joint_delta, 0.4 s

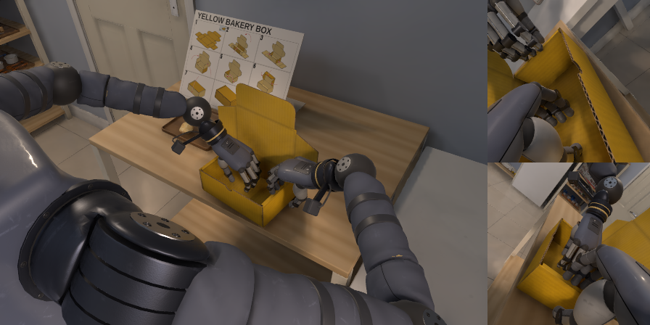R joints 42 46 -54 93 102 -54 -63, 510 -127 861, 9 27 -96, 11 95 28, 39, tips 15 20 124, 21 74 125, 4 73 125, -12 74 121, -28 76 109. L joints 69 27 -96 78 102 -39 -55, 542 26 798, 12 -2 -99, 2 100 -2, 38, tips 11 -22 124, 21 -75 125, 4 -74 125, -12 -75 121, -27 -78 109. Torso joints 703. Base. Camera -24 -417 1500, 60 45 -66, 56 -82 -5

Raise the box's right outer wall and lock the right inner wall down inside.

R503501500500496495512522t500487500i500515500m500515500r500513500l500513500 L492495495489498501496502t503501501i501500501m500500500r500500500l500500500 T499 B500500500
